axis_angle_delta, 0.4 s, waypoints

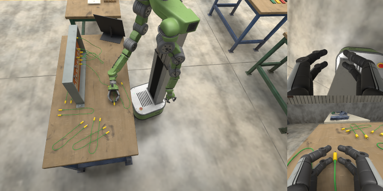R 486 216 875, 27 91 -31, 96 -28 0, 15, tips 18 -16 146, 18 14 145, -18 15 145, -18 -14 145. L -147 275 571, -27 11 -96, 96 1 -27, 40, tips 18 28 147, 18 -28 147, -18 -28 147, -18 28 147. Base. Camera 584 866 2112, -26 -43 -87, -92 39 8

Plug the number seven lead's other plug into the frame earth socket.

right position: 0.0 0.0 -0.8; rotation: -0.09 0.02 -1.00 0.5; gripper: 2.1; thumb: 0.0 -0.2 0.1; index: 0.0 0.4 0.1; middle: 0.0 0.5 0.1; ring: 0.0 -0.5 0.1
left position: 0.0 0.0 0.0; gripper: 4.0; thumb: 0.0 0.0 0.0; index: 0.0 0.0 0.0; middle: 0.0 0.0 0.0; ring: 0.0 0.0 0.0
base: 0.0 0.0 0.0
